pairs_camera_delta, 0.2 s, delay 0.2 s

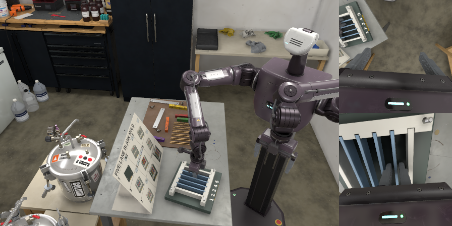R 133 317 1386, 1 78 63, 37 -58 72, 16. L 374 177 993, 1 78 62, 76 40 -51, 110. Base. Camera 1162, -1 -78 -62

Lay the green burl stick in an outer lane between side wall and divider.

R: position x=+0 y=-6 z=-5 rotation rx=+0.0 ry=+0.0 rz=+0.1 | L: position x=+0 y=+0 z=+0 rotation rx=+0.0 ry=+0.0 rz=+0.0 | base forward=+0 left=+0 turn_left=+0.0
